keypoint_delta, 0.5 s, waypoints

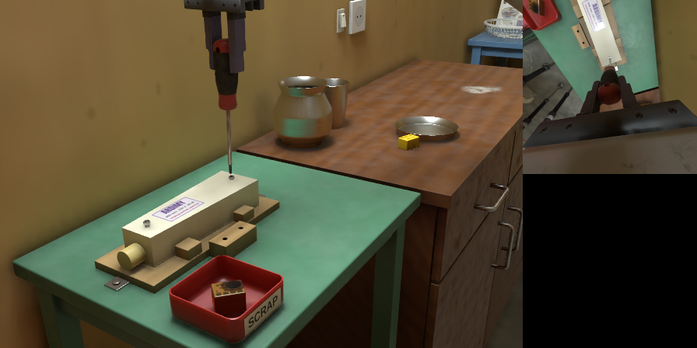R -55 162 800, 0 100 0, -74 0 67, 31. Base. Camera 1179, -1 39 92, 100 3 0

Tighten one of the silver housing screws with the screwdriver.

R496500502501500552501500449 B500500500
